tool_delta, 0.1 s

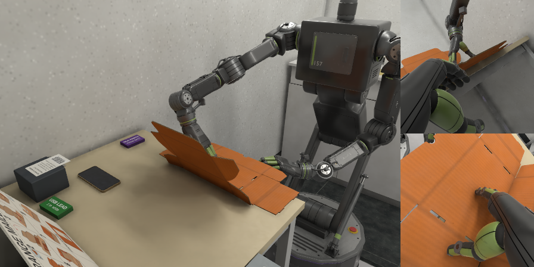R -24 585 974, -20 97 13, 75 23 -62, 96, tips 24 14 126, 24 134 107, 4 151 105, -16 132 109, -38 123 85. L 220 671 994, -84 54 0, 54 84 -1, 67, tips 15 -6 124, 21 -88 125, 4 -88 125, -12 -89 122, -27 -91 109. Base. Camera 1402, -1 44 90, 100 2 0

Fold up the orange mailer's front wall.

R504498517510503500500t500500500i500498502m496490509r500500500l500500500 L499500502500500500501t500500500i500499500r500500500l500500500 B500500500
